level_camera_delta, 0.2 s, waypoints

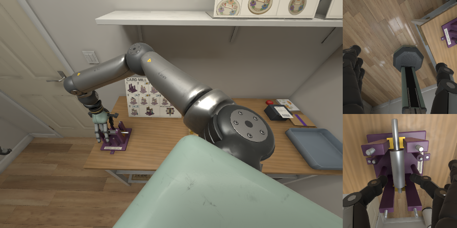R -365 563 392, 2 100 -2, -1 -2 -100, 39, tips 0 -31 144, 23 87 141, 0 26 146, -23 89 140. L -547 330 84, 0 100 0, 59 0 81, 126, tips 0 76 145, 23 -74 147, 0 -74 147, -23 -74 147. Base. Head -54 48. Camera 702, 0 75 67, 100 0 0

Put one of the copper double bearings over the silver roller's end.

R509453503500500499502t500499500i500513491m500503500r500512492 L499500500500500500500 B500500501
